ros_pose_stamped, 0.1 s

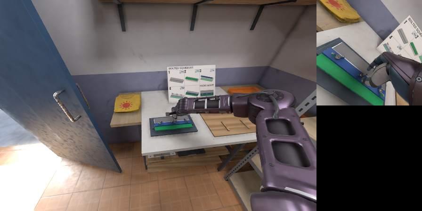R 586 -176 75, 0 -1 -100, 100 -2 0, 12, tips 13 22 105, 12 57 105, 5 37 62, -8 34 55, -18 33 50. Base. Camera 137 -14 553, 78 -11 -62, -14 -99 0
pose: {position: {x: 0.5862, y: -0.1759, z: 0.0755}, orientation: {x: 0.713, y: 0.701, z: -0.006, w: 0.002}}
gripper: {position: 0.0123}
thumb: {thumb_x: 0.0133, thumb_y: 0.0219, thumb_z: 0.1046}
index: {index_x: 0.0125, index_y: 0.0571, index_z: 0.1055}
middle: {middle_x: 0.0055, middle_y: 0.0365, middle_z: 0.0625}
ring: {ring_x: -0.0079, ring_y: 0.0343, ring_z: 0.0553}
little: {little_x: -0.0183, little_y: 0.0332, little_z: 0.0496}
base: {forward: 0.0000, left: 0.0000, turn_left: 0.000}

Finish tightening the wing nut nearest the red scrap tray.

pose: {position: {x: 0.5853, y: -0.1934, z: 0.0812}, orientation: {x: 0.574, y: 0.819, z: -0.003, w: -0.002}}
gripper: {position: 0.0120}
thumb: {thumb_x: 0.0123, thumb_y: 0.0218, thumb_z: 0.1046}
index: {index_x: 0.0121, index_y: 0.0570, index_z: 0.1056}
middle: {middle_x: 0.0054, middle_y: 0.0364, middle_z: 0.0619}
ring: {ring_x: -0.0080, ring_y: 0.0343, ring_z: 0.0554}
little: {little_x: -0.0181, little_y: 0.0332, little_z: 0.0492}
base: {forward: 0.0000, left: 0.0001, turn_left: 0.000}
